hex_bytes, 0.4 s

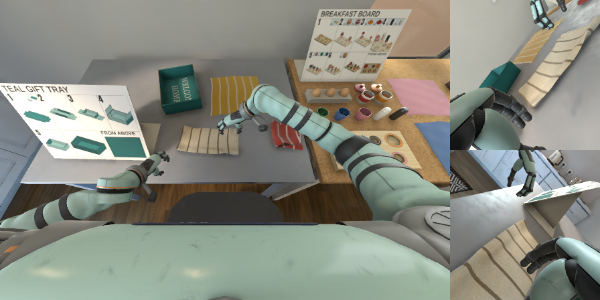R 22 522 331, -3 100 -1, -100 -3 1, 53, tips 12 7 104, 18 72 105, 3 72 105. L -234 545 192, 5 98 17, -26 18 -95, 36, tips 13 -15 104, 18 -64 105, 3 -64 105. Base. Head 0 60. Camera 1403, 0 90 43, 100 0 0

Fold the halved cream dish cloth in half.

80D8369A48017E684C56C8008008008008008008008008007F57FC8068008008008D9800800800800800800800800800800800800800800
